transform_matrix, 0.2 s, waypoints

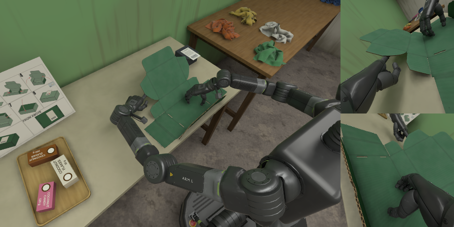R 550 -62 797, 1 1 -100, 67 75 1, 60, tips 15 6 124, 21 79 125, 4 82 125, -12 83 122, -27 85 109. L 657 226 801, 22 -31 -93, -56 74 -38, 0, tips 39 -83 86, 25 -149 90, 5 -41 64, -10 -38 58, -20 -36 57. Base. Camera 62 534 1644, 46 -40 -79, -55 -83 10
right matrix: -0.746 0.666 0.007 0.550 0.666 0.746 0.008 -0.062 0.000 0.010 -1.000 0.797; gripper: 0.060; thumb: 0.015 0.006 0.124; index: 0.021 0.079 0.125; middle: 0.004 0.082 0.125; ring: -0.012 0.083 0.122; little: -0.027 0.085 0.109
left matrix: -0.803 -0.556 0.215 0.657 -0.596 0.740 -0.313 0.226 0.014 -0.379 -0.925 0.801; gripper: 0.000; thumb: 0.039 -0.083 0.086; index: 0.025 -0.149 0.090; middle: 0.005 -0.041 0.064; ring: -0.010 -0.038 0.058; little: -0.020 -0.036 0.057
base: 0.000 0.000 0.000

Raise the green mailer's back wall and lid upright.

right matrix: -0.746 0.666 0.002 0.546 0.666 0.746 0.001 -0.066 -0.001 0.002 -1.000 0.777; gripper: 0.045; thumb: 0.015 0.015 0.124; index: 0.021 0.080 0.125; middle: 0.004 0.081 0.125
left matrix: -0.766 -0.611 0.198 0.662 -0.642 0.729 -0.238 0.230 0.001 -0.309 -0.951 0.792; index: 0.034 -0.150 0.087; ring: -0.010 -0.037 0.059; little: -0.021 -0.038 0.055
